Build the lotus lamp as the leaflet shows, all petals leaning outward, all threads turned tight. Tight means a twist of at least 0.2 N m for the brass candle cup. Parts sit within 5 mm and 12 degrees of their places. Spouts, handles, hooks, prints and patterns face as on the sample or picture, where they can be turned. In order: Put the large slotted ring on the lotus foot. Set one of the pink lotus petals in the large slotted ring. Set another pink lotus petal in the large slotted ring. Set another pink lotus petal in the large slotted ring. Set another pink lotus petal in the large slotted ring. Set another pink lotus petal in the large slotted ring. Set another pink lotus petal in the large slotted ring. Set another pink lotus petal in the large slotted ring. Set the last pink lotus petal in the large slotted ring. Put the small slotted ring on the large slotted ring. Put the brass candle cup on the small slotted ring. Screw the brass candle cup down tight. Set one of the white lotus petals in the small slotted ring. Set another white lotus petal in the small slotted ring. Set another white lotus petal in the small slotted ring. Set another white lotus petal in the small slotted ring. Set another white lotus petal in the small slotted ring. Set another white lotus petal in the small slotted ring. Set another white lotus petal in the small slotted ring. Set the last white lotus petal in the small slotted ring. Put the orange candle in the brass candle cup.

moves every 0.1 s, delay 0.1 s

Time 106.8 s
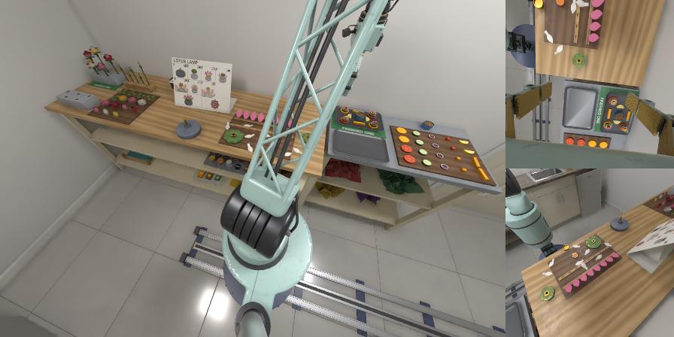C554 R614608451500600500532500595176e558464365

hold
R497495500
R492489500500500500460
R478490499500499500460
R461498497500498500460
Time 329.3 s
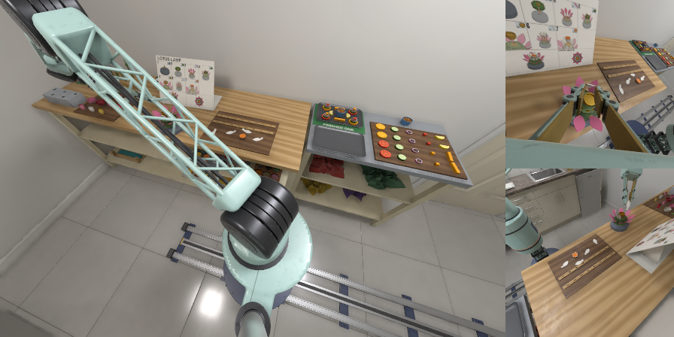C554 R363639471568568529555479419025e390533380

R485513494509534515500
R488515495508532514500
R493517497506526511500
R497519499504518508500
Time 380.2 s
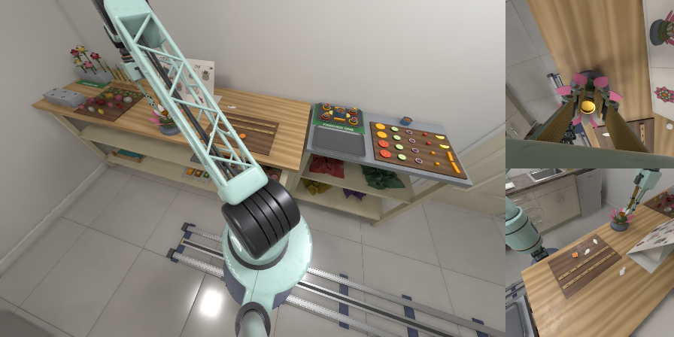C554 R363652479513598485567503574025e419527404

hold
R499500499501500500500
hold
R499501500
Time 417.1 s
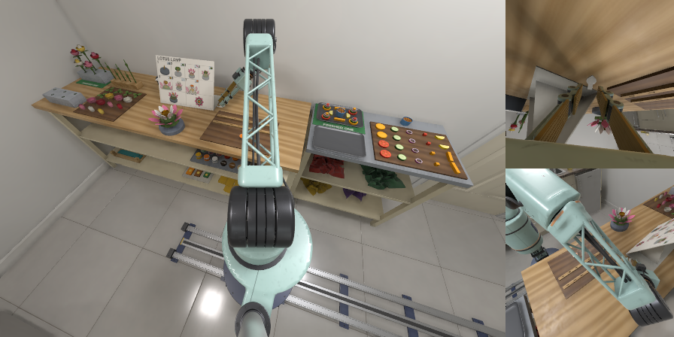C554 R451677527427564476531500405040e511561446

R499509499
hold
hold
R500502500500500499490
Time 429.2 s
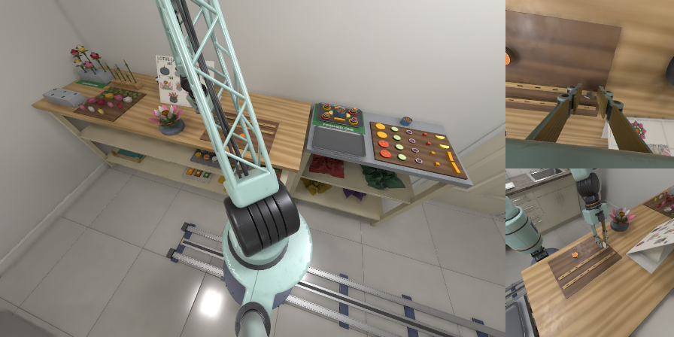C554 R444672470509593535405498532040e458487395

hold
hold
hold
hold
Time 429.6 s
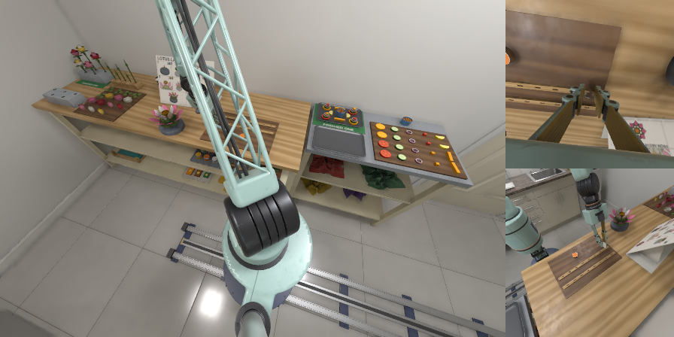C554 R444672470509593535405498532026e458487395

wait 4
R500493499
R499485499
R497475498501497501500
R494471499502493501500
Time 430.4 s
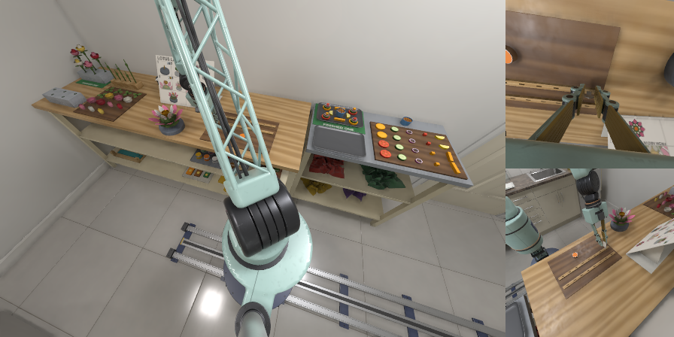C554 R444668470509593535405497531026e459483392

R492471499502488502500
R490476500502484502500
R491482500501482502500
R490485501501482502500
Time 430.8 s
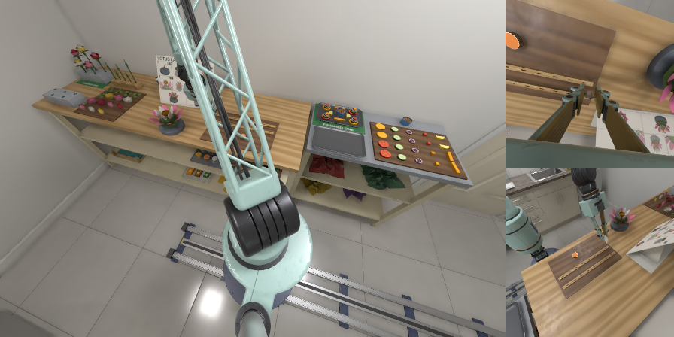C554 R440657470500592539401495513026e464475384

R490488502501482502500
R491490502501481502500
R491489502501481502500
R491489502501481502500
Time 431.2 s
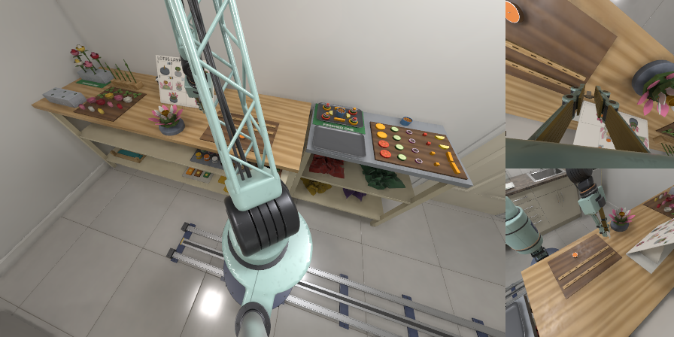C554 R436652471488591539401494485026e469472383

R490492502501481502500
R490490503501481502500
R489491503502481501500
R490493501501482501500
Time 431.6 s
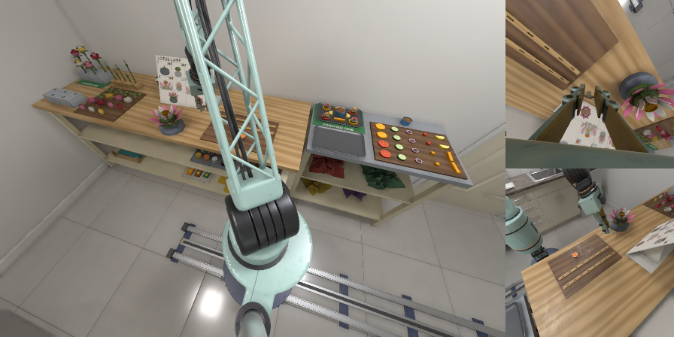C554 R432648471476590536409493459026e473471383

R488489506503482502500
R490494502502481501500
R489492503502481501500
R488493504502481501500
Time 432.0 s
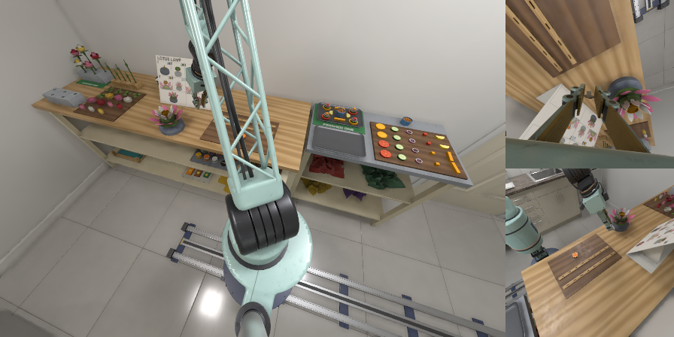C554 R428645472467589531424494436026e476471384

R489494504503481501500
R488494504503482501500
R488495503503482500500
R488495503503481500500
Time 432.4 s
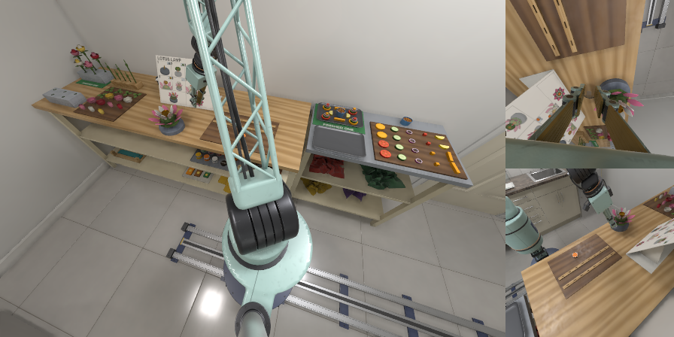C554 R422642474458588524447498415026e478473387

R488495503503481500500
R488495504503482501500
R487496503503482500500
R488496503503482500500
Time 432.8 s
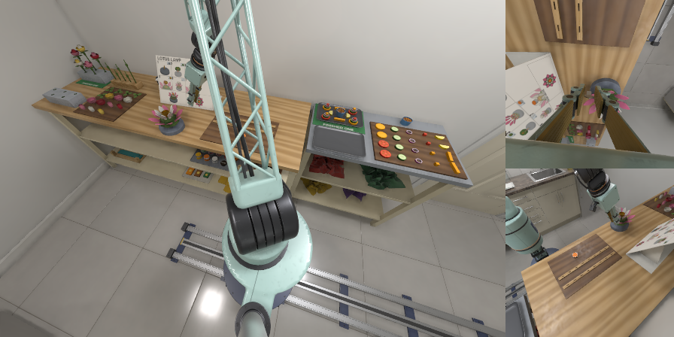C554 R418640475454587517468501405026e477475390

R488496503503482500500
R488497504504482500500
R487497504504481500500
R487497504504482499500
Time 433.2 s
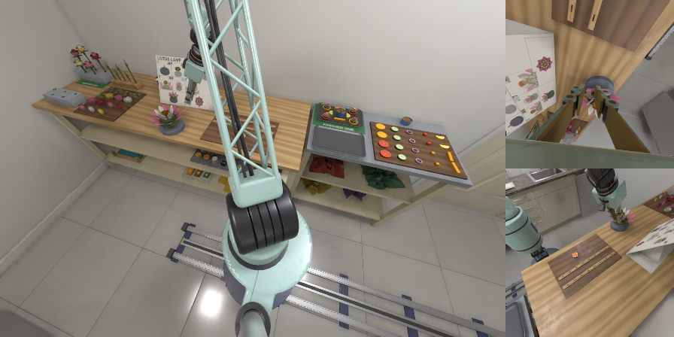C554 R413639476452587508495507400026e476478393

R487498503503482499500
R487498502503482499500
R487498503504482499500
R487498503504482499500
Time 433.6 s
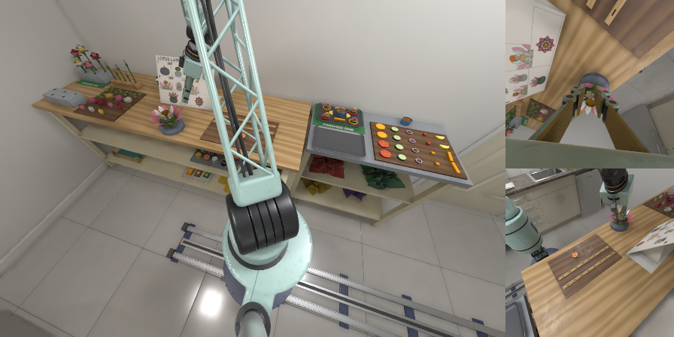C554 R407638478453588499522511403026e473482396

R487498504504482499500
R487498504503482498500
R487498503503482498500
R486499502504482498500
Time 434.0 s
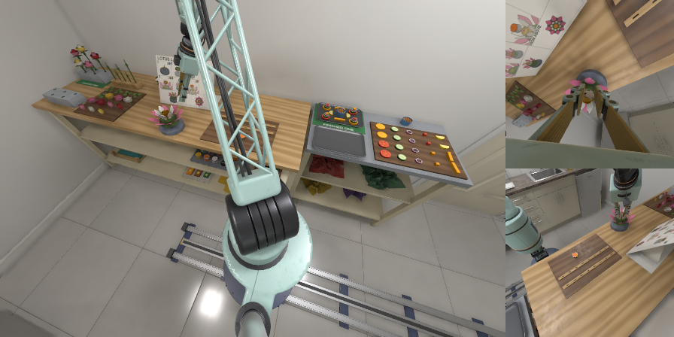C554 R402636479457590491548515413026e468487400

R486500502504482498500
R487499503504482497500
R486500503503482497500
R486500503503482497500
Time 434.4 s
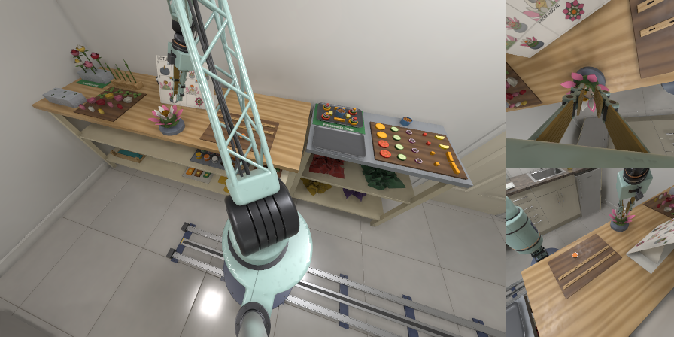C554 R396636480464592485570516430026e462492402

R486500503503482497500
R486501502503482496500
R485502502503482496500
R486501502503483496500
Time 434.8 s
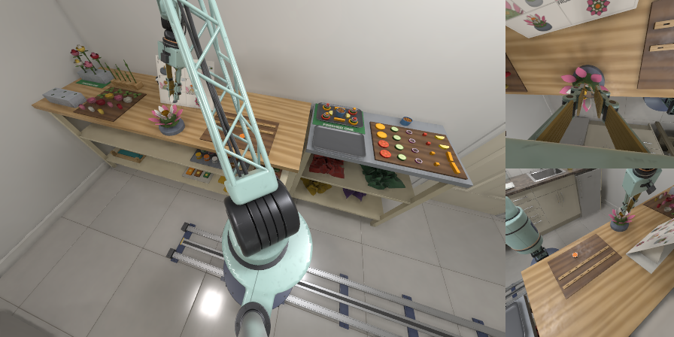C554 R391636481474594480587514452026e454498405

R485502502503483496500
R485502502503482495500
R484503502503482495500
R482505503503483495500
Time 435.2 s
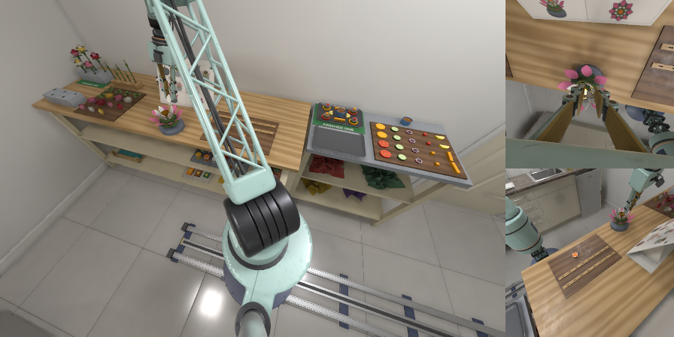C554 R384637482485597479597510477026e445505406

R480507503503483495500
R478511503502484494500
R481518502501487495500
R485524502501491497500
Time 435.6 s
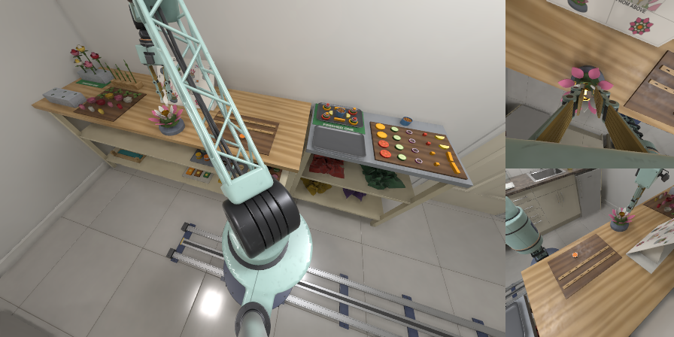C554 R375641484500598479600501503026e434517408

R491523501500496499500
R497517501
R500509501
hold
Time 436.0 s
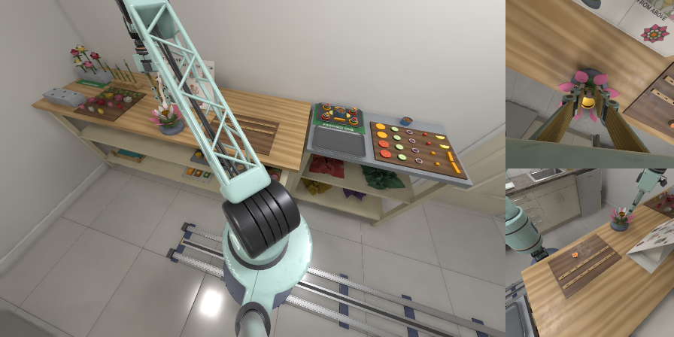C554 R373649484502598479600499507026e430523409

hold
hold
hold
hold
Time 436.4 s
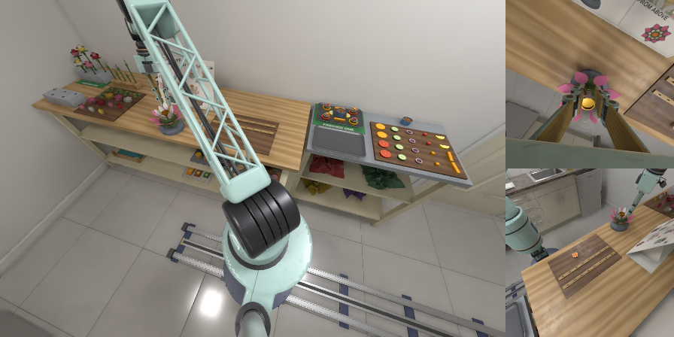C554 R373649484501598479600500507026e430522409

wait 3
R500501500499500500500
R500502501496500499500
R500504502494501499500
R500506503494501499500
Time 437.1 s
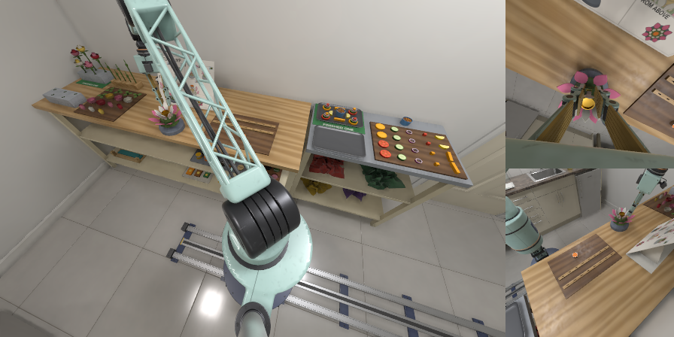C554 R373650484502597475600499506026e430527412

R500505501496500500500
R500506500498500500500
R499505500
R500506500
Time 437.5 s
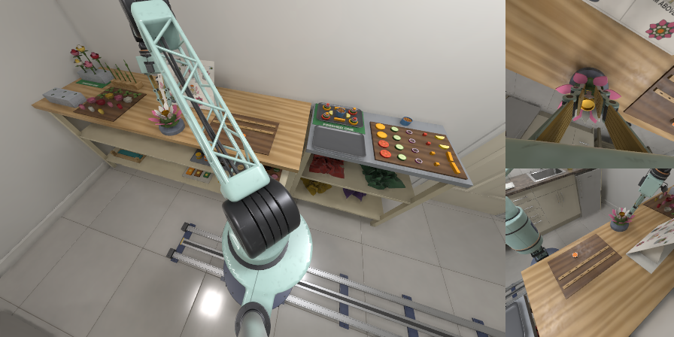C554 R373652485502596471600499506026e429532414

R500506500
R500507500
R500505500
hold
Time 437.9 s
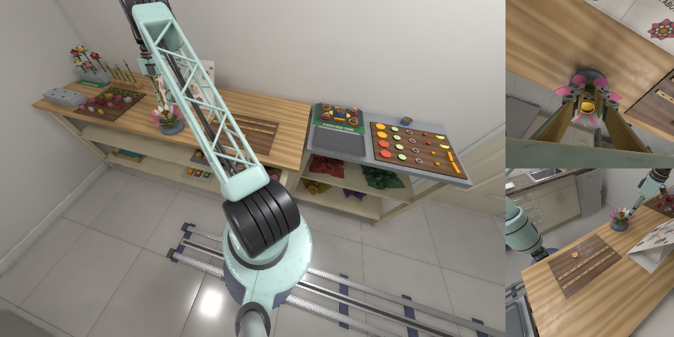C554 R373654485503596471600499506026e429533415

R500500500
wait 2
R500500500500500500510
R500500500500500500507
hold
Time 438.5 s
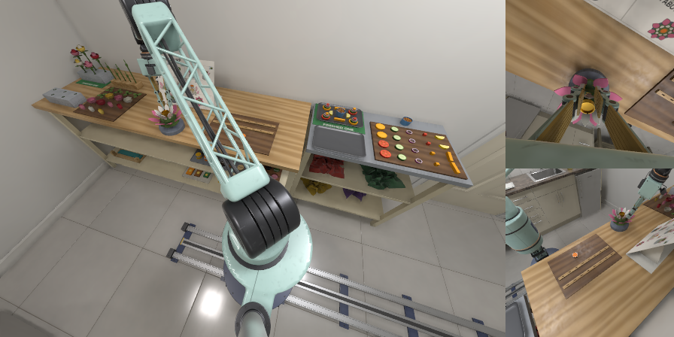C554 R373654485502596471600499506026e429533415

hold
hold
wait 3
R500495501
R499487503
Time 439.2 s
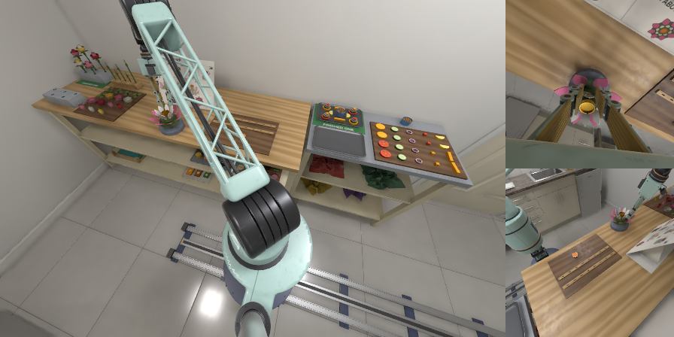C554 R373654485502596471600499506033e429533415

R504478503
R512473502
R526474497500501500521
R542482490501503500500
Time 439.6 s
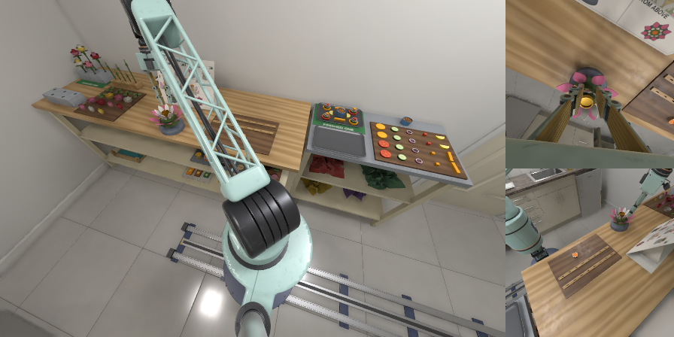C554 R376645486502596472600499506033e433525413

R555491483502505500500
R561495479504507499500
R563498477505508498500
R563500476505509498500
